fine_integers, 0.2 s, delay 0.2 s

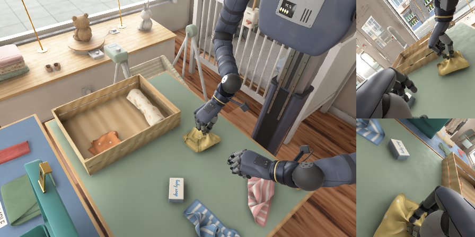R 354 -79 852, 0 0 -100, 99 -13 0, 0, tips 15 35 124, 17 49 125, 7 45 63, -10 43 56, -22 42 51. L 426 136 919, 9 -36 -93, -24 90 -37, 29, tips 15 -16 124, 15 -78 125, 6 -44 74, -10 -40 65, -21 -39 60. Base. Camera 872 329 1604, -46 -51 -72, -76 65 3
35447,-7870,85182,23555,20699,3,0,1464,3453,12396,1711,4880,12461,650,4479,6306,-995,4310,5591,-2195,4186,5066,42574,13587,91858,-3926,30141,-5759,2942,1507,-1622,12435,1494,-7764,12508,644,-4365,7438,-955,-4049,6549,-2136,-3910,5991,0,0,0

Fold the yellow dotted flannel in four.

35440,-7892,85413,23558,20701,-12,0,1661,5359,11706,2006,3182,11668,650,4485,6303,-1006,4333,5587,-2140,4144,5080,42573,13581,91834,-3929,30146,-5764,3001,1501,-1524,12427,1514,-7689,12530,646,-4366,7448,-956,-4051,6562,-2118,-3911,5995,-11,-1,5
